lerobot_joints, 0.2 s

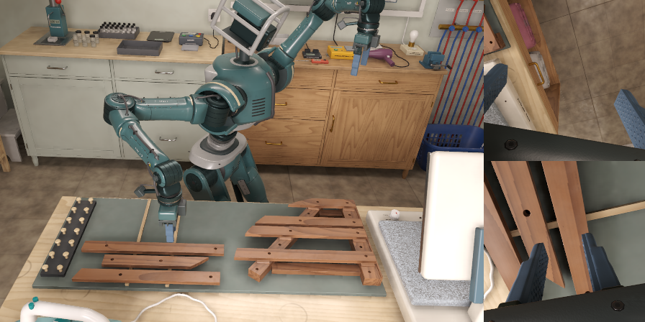R joints 76 132 -88 113 95 -78 -50, 132 -592 102, 0 0 -100, -50 87 0, 36. L joints 152 19 -122 75 -35 102 -135, 415 117 451, 1 0 -100, 0 100 0, 110. Torso joints 408. Base. Camera 708 -1306 952, -38 75 -55, 87 48 5
{"right_j1.pos": 75.9, "right_j2.pos": 132.1, "right_j3.pos": -88.5, "right_j4.pos": 112.6, "right_j5.pos": 95.4, "right_j6.pos": -78.2, "right_j7.pos": -49.8, "right_grip.pos": 33, "left_j1.pos": 151.9, "left_j2.pos": 19.1, "left_j3.pos": -122.1, "left_j4.pos": 75.3, "left_j5.pos": -34.6, "left_j6.pos": 101.7, "left_j7.pos": -135.1, "left_grip.pos": 100, "t1.pos": 407.9, "forward.pos": 0.0, "left.pos": 0.0, "turn_left.pos": 0.0}

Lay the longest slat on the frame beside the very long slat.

{"right_j1.pos": 76.1, "right_j2.pos": 134.6, "right_j3.pos": -90.0, "right_j4.pos": 112.0, "right_j5.pos": 95.4, "right_j6.pos": -77.3, "right_j7.pos": -52.9, "right_grip.pos": 42, "left_j1.pos": 151.9, "left_j2.pos": 19.1, "left_j3.pos": -122.1, "left_j4.pos": 75.3, "left_j5.pos": -34.6, "left_j6.pos": 101.7, "left_j7.pos": -135.1, "left_grip.pos": 100, "t1.pos": 407.8, "forward.pos": 0.1, "left.pos": 0.0, "turn_left.pos": 0.0}
